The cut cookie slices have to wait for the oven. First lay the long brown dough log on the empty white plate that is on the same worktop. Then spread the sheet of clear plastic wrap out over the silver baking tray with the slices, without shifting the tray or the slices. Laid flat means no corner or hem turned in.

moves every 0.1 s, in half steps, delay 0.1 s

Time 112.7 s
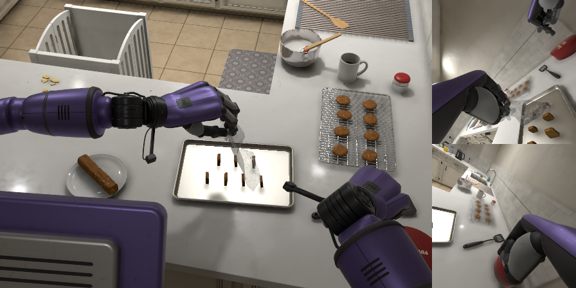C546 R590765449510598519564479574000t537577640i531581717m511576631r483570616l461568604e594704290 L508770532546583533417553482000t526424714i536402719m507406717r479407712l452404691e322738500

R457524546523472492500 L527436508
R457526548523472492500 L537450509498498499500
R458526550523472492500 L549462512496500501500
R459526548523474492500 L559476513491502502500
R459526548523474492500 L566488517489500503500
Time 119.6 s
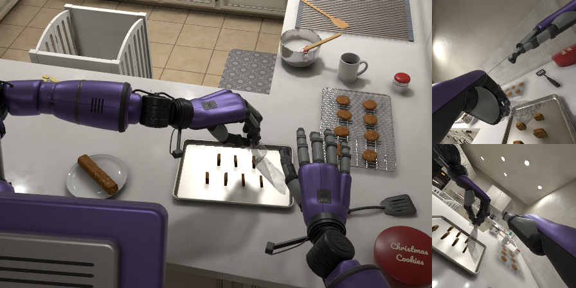C546 R565781484505578563506437578017t595671643i548729692m508698717r471718698l430698664e597742295 L526783532547587516418550472000t526424714i536402719m507405717r479407712l452404691e339722508

Rt470479512i501482508r506417400l523409417
Rt485496497i500491502l513476432
Rt497496500i500497500m500501491l504500480
Rt500496501r500502491l502501493
R495502503498500501500r500500496l501501497
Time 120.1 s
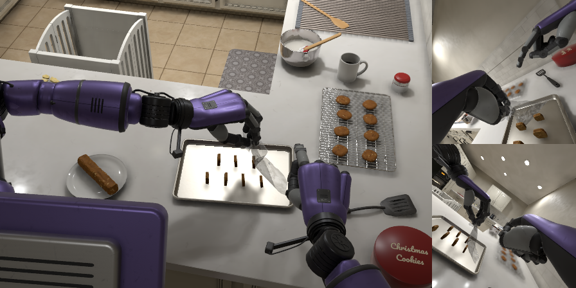C546 R565780484505578563506437577000t558642662i551693712m510570614r483564610l461564600e597743295 L526783532547587516418550472000t526424714i536402719m507405717r479407712l452404691e339722508

R494504507493500502500r500501496
R493506517485500502500r500501497l500500499
R492508527475502501500r500501497e465410563
R492510533468502501500e452412578
R490510535468502501500e445428582
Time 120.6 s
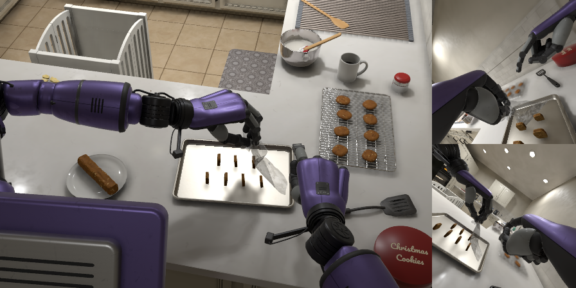C546 R564783488503584554507446584000t557637666i550692712m510570612r483565603l462565596e593731302 L526783532547587516418550472000t526424714i536402719m507405717r479408712l452404691e340721508

R492512533471504500500r500501500e440456584 Le531488509
R491506537471504500500e435494591
R487516536468504501500e427522599 Le531480509
R486514540471504500500e415528604 Le531488509
R485522535473504500500e407532604
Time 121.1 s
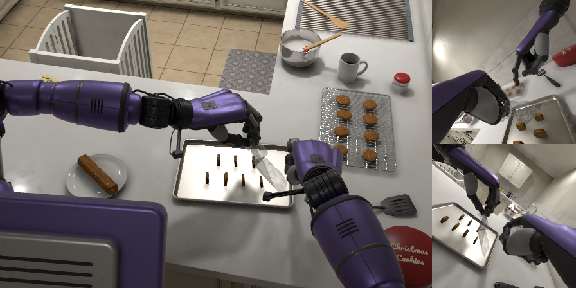C546 R562788496501597525509475596000t557637666i550692712m510570612r483566603l462565596e577719324 L526783532548586516418551472000t526424714i536402719m507405717r479408712l452404691e339721508

R481526530480504498500
R478528525487504496500
R475536515495504496500
R474540511501502496500
R476544505
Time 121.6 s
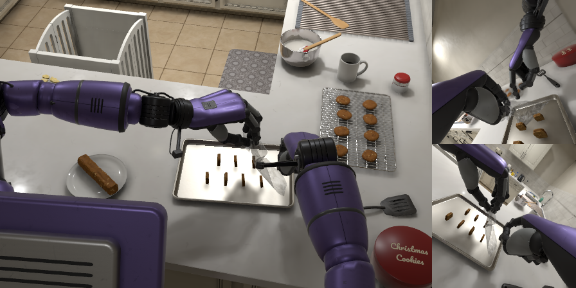C546 R557796503498600504510497599000t557637666i550692712m510570612r483566603l462565596e557724344 L526783532548587516418550472000t526424714i536402719m507405717r479408712l452404691e339722508

R474544503
R476538503
R479534502
R483528501
R486524498e483548516
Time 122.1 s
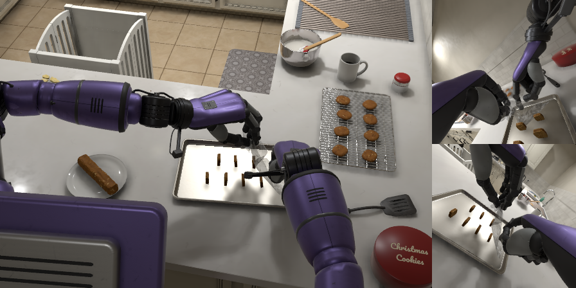C546 R552808505500600505510495599000t557637666i550692712m510570612r483566603l462565596e555728346 L526783532547587516418550472000t526424714i536402719m507406717r479408712l452404691e339722508

R492516498e483548516
R495510496e483542514
Re481532513
hold
hold
